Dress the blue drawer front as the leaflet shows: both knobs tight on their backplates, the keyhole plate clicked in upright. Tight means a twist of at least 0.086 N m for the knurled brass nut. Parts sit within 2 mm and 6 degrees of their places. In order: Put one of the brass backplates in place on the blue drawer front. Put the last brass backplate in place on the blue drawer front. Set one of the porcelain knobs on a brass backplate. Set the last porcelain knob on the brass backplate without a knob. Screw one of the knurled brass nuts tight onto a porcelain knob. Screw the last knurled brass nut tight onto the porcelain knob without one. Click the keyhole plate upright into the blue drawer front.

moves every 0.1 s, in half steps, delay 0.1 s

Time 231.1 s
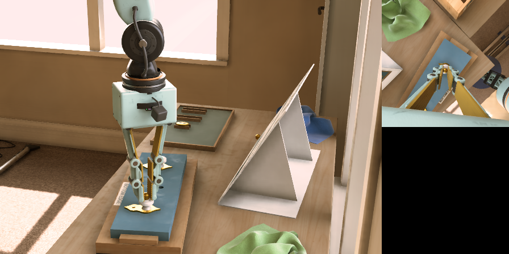C522 R475654539500600500405500470015e439457537

hold
R501500498500500500500
hold
hold
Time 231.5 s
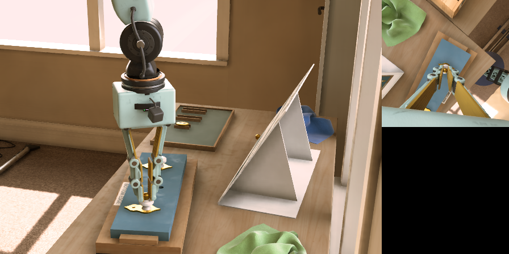C522 R475654539500600500404500473014e439457536

R502500501503498500522
hold
hold
hold
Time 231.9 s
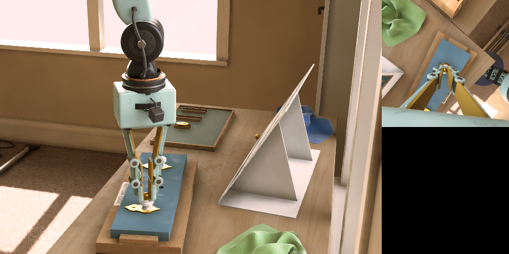C522 R476654539500600500404500473020e439457537

hold
hold
hold
hold
R500486500500490500500
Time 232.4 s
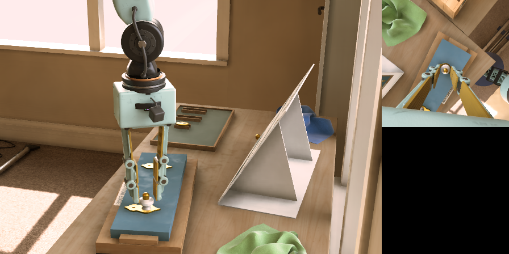C522 R476654539500600500404500473036e439457537

R500470503500478500500
R511454523500460500500
R526452546500446500500
R541466574500442500500
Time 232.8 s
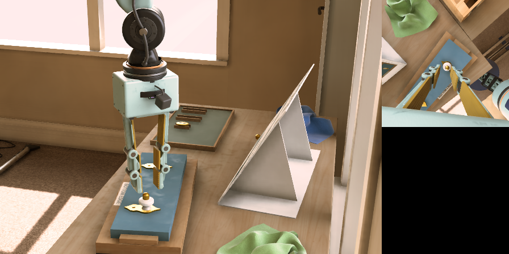C522 R477647542500600500412501453037e435453538

R551482593500446500500
R556496604500450500500
R556500604500452500500
R557500602503454500500
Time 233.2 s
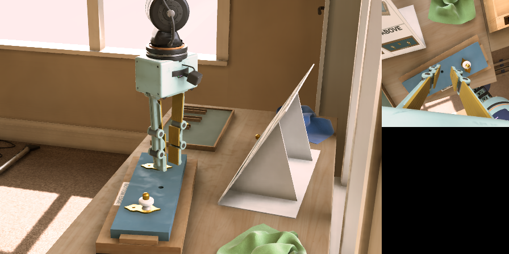C522 R487643559500600499434499425037e433453549

R558502605503456500500
R558502605504454498500
R558502605504454498500
R559500604506454499500
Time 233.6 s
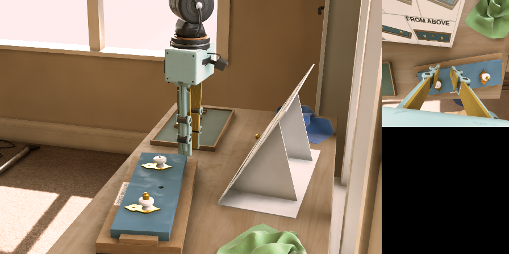C522 R501643583500600498467498406037e438459562

R558502605506454499500
R558502605504454498500
R558502605504454498500
R558502605504454498500
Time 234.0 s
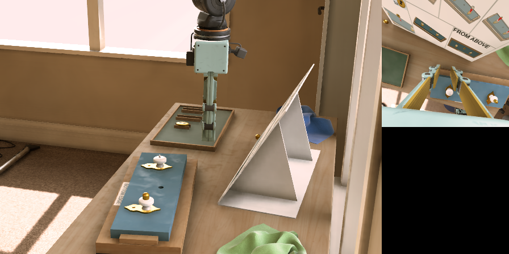C522 R513643605499600499501499400037e443467574

R559502604505454496500
R558502605505454496500
R556502604505456496500
R559504604504456498500
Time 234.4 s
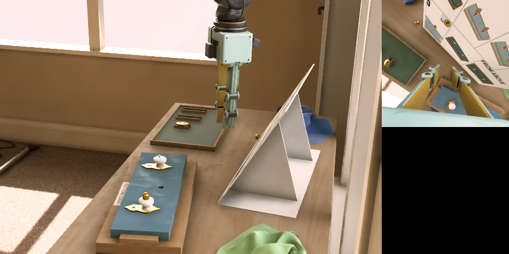C522 R525642627499600499534499406036e448478586

R559504604504454498500
R559504604502454497500
R558504605503454495500
R558506605505454496500
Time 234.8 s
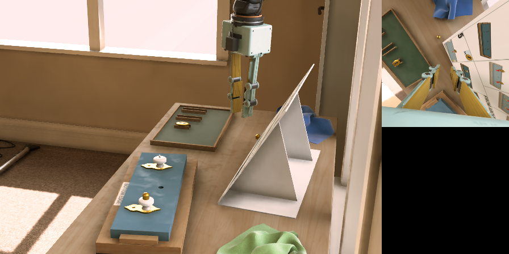C522 R538643649498600498564500423037e453492598

R557512602505452496500
R554532593505450496500
R546554580505448496500
R530578551505452496500
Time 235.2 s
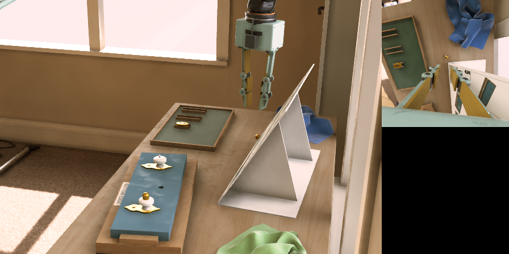C522 R548645667498600499585501447037e460511610

R514588522503462495500
R505574503503474495500
R500552500505482496500
R500524497
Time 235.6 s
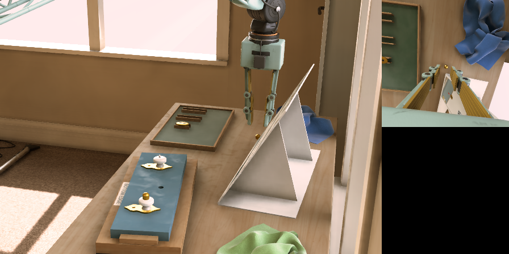C522 R552662674499600499597501475037e464527616

hold
R501500498
R500502500500500500500
hold
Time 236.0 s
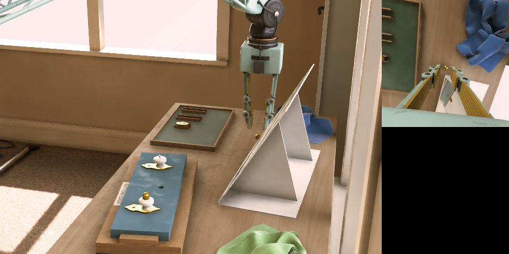C522 R552664674500600500597500477037e464526615

hold
R500508500
R503520500
R503530500
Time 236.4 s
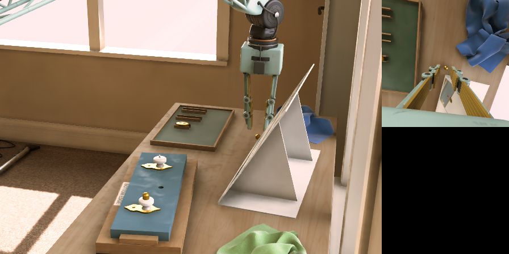C522 R552665674500600500597500477037e464527615

R503534500
R502528501
R500522500
R500512500
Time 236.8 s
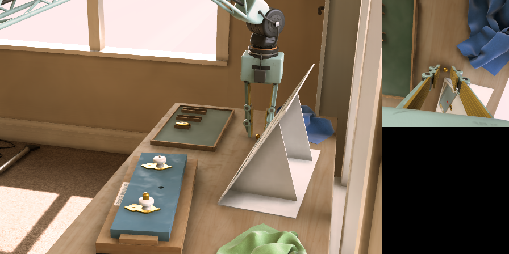C522 R553671674499600500597501477036e466532616

hold
hold
R500500500500500500464
hold
hold
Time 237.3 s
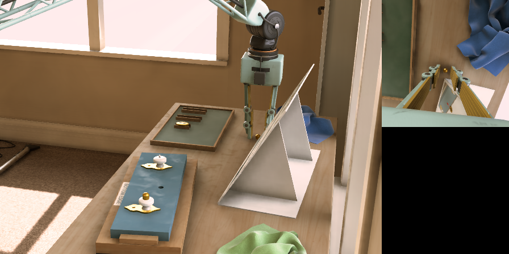C522 R553673674499600500597501477037e466533616

hold
hold
hold
hold
